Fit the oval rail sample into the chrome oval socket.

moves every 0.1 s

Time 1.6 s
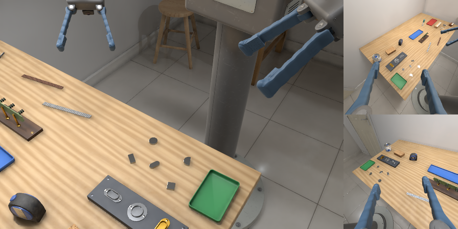C545 R438617431507559419401495488124e429599565 L533579358428568488495512599124e658565373

R500500500500500500460
R505502494501498500460
R513505484502496500460
R521508473503494500500
R528511464503492499500
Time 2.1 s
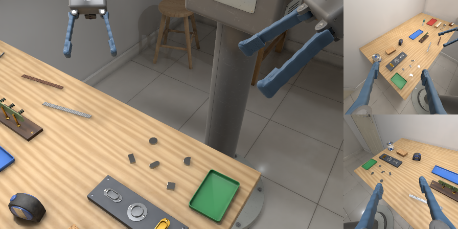C545 R443619426511561421402495483095e426600559 L533579358428568488495512599124e658565373

R534514458504491499460
R537516455504490500473
R538518454505490501500
R538519454505490501500
R537521454505490500500
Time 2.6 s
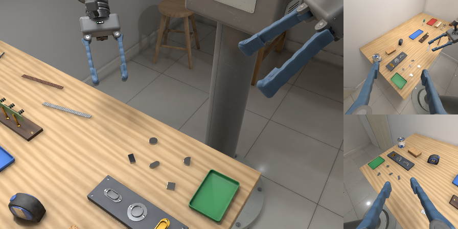C545 R459627406522566428405497468057e421615530 L533579358428568488494512599124e658565373

R536523455504490500500
R535526457504490501500e509520442
R535529458504491501500
R534532459504491501500
R532534461504491501500
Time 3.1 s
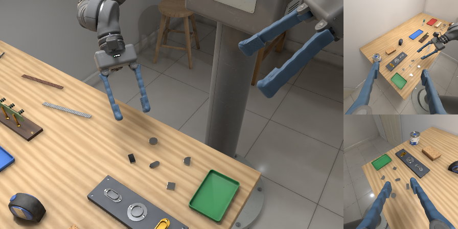C545 R475639388532571437411499454057e426623503 L533579358428568488494512599124e658565373

R530538463504490501500
R528542466504490501500
R524543470504491502500
R519542477504491502500
R514536483503492502500
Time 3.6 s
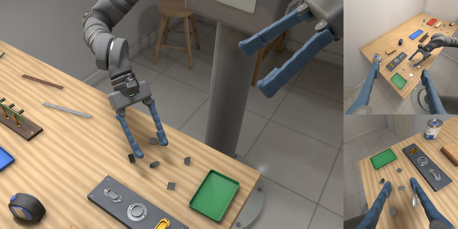C545 R486657374538576447419500441057e433627486 L533579358428568488495512599124e658565373

R509529489502494501500
R505519493
R502511497
hold
R500501500500500500500
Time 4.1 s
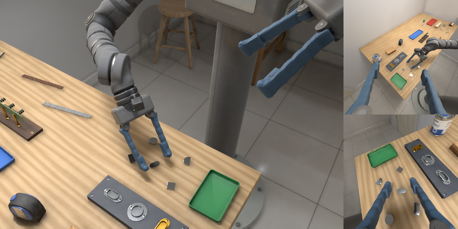C545 R488664372540576449422500438057e436629483 L533579358428568488495512599124e658565373

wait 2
R500500501500501500486
R500502501500502500500
R499503502500504500500
R499504502500505500500
R499504502500505500500
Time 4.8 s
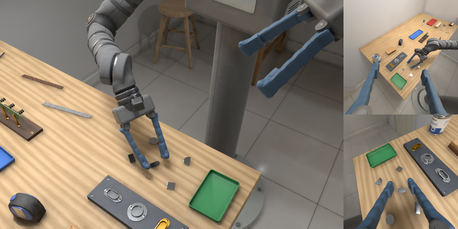C545 R488665373538576448419500441043e437630484 L533579358428568488495512599124e658565373

R500505502500505500500
R500505501500504500500
R500506501
R500506501
R500506501
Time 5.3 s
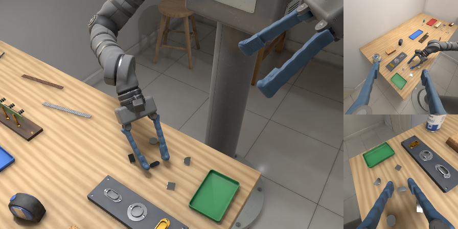C545 R488667373536576446416500445043e438632486 L533579358428568488495512599124e658565373

R500506500e504505501
R500505500
R500505500
R500504500
R500504500
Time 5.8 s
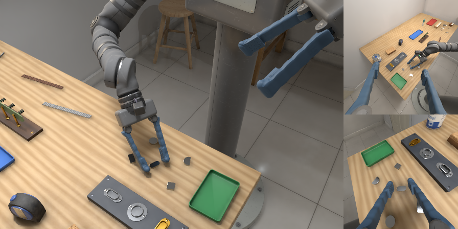C545 R488669373536576446416500445043e439633487 L533579358428568488495512599124e658565373

R500504500
R500505500
R500500500
hold
hold
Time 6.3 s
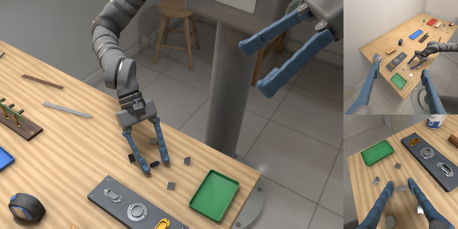C545 R488670373536576446416500445043e439633487 L533579358428568488495512599124e658565373

hold
hold
hold
R500502500
R500504500500500500484
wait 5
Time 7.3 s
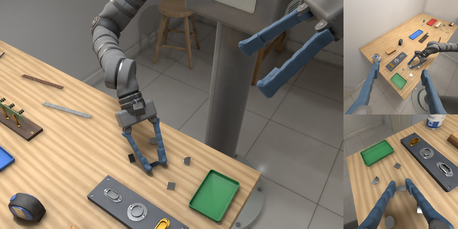C545 R488670373535576446416500445029e439633487 L533579358428568488495512599124e658565373

hold
hold
R500498500501506500500
R499491498500512500500
R495482495500518500500
R491474491500521500500e499495492
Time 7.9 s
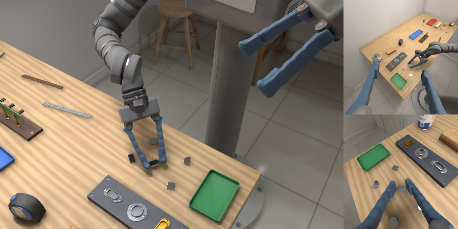C545 R487667372527577442409500458029e440634487 L533579358428568488495512599124e658565373

R486473487500523500500e490483484
R484475483500523500500e475463476
R480481480500523500500e465443469
R477485477500523501500e464429464
R475491477500524500500e472425461
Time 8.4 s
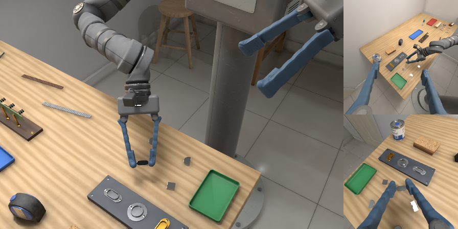C545 R480657364505577436400500492029e430617476 L533579358428568488495512599124e658565373

R474494477500524500500e484429460
R473497477500524500500e495438460
R473499476500524500500e504449462
R474502476500524500500e512461463
R475505477500524500500e517472465
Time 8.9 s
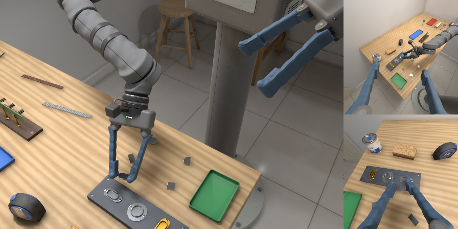C545 R468657353482576438404500528029e428592459 L533579358428568488495512599124e658565373

R478508480500524500500e521480467
R482509484500523500500e523486470
R488510489500518500500e520492476
R492509493500513500500e515496483
R496506497
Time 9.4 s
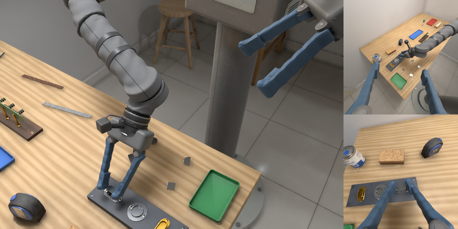C545 R462661347466576445416500554029e437586447 L533579358428568488495512599124e658565373

hold
hold
hold
R500502500500501500500
R499505501e502497497
R499506501e502495496
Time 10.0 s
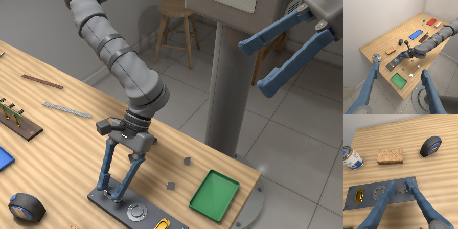C545 R462663347464576446417500555029e438586446 L533579358428568488495512599124e658565373

R499505500e502493496
R500503500
hold
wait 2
R500500501
R500501501e500494498
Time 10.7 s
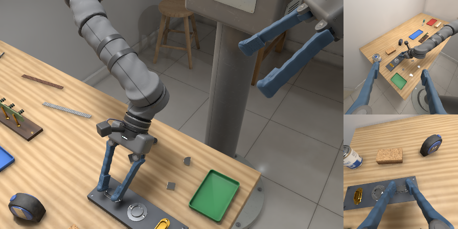C545 R462664347464576446417500555029e439584445 L533579358428568488495512599124e658565373

R500502501e501492497
R500502500e502491496
R500502500e502492497
R499502500e502493497
Re502495498
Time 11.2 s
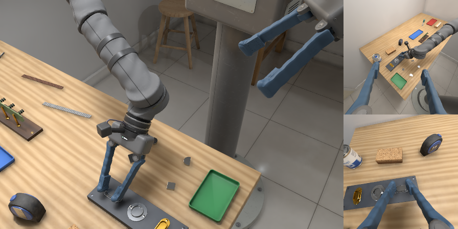C545 R462664347464576446417500555028e440581444 L533579358428568488495512599124e658565373

hold
hold
hold
R500501500500500500507
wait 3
R500501500
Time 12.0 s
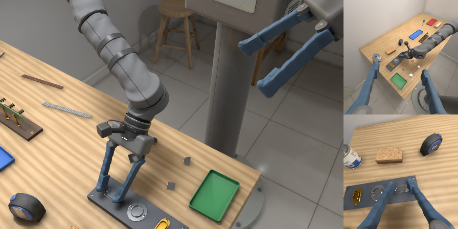C545 R461665347464576446417500555036e440580444 L533579358428568488495512599124e658565373

hold
R500498500
R500494499e501491498
R500492499500500500464e501488497
hold
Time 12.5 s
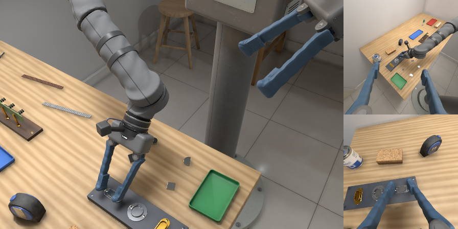C545 R462663347464576446417500555036e440578443 L533579358428568488495512599124e658565373

R500497499
hold
hold
hold
R500502500
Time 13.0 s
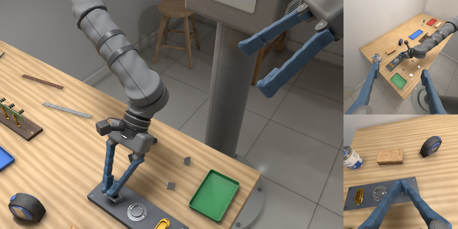C545 R461662347464576446417500555000e440577443 L533579358428568488495512599124e658565373

R500505500
R500507500
R500506500
R500505500
R500504500
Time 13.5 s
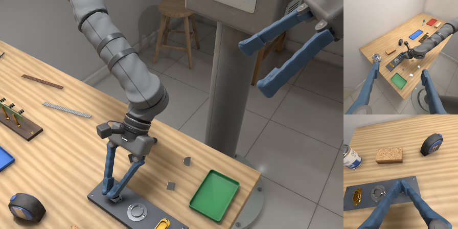C545 R462665347464576446417500555000e440579443 L533579358428568488495512599124e658565373

R500504500
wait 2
R501493501
R502481503501500500540
R505465507500500500540
R508456513500500500540
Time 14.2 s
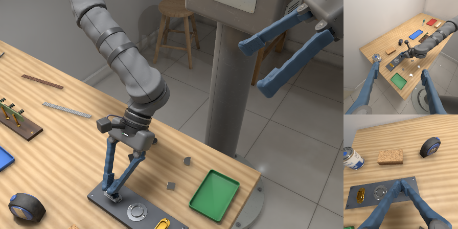C545 R462659348464576446417500555001e439575444 L533579358428568488495512599124e658565373

R514454520500500500540
R517458525501500500527
R518466525
R515475522
R510485515
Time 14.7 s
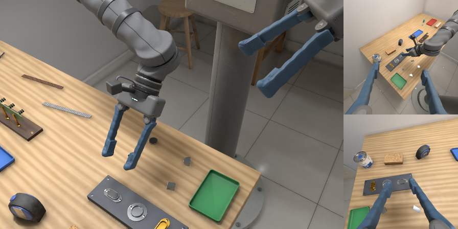C545 R469642357465576446416500555050e436562447 L533579358427568488495512599124e658565373

hold
hold
hold
hold
hold
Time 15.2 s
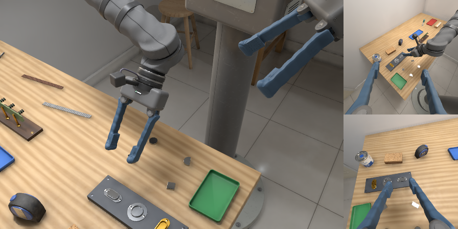C545 R470641359464576446417500555050e436560447 L533579358428568488495512599124e658565373

hold
hold
hold
hold
hold
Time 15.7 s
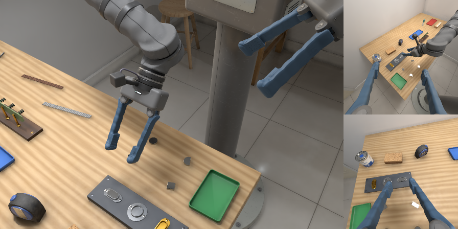C545 R470641359464576446417500555050e436560447 L533579358428568488495512599124e658565373

done
